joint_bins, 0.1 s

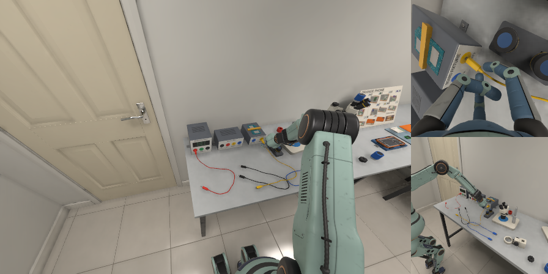R joints 35 51 82 70 24 86, 592 -346 808, 57 -1 -82, -82 2 -57, 24, tips 0 29 102, 14 8 147, -13 7 147. Torso joints 247. Base. Camera 54 192 1498, 70 -16 -70, -22 -98 0

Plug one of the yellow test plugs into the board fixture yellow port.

128 128 128 128 128 128 32 128 128 128 123 125 128 133 126 128 128 128 128 128
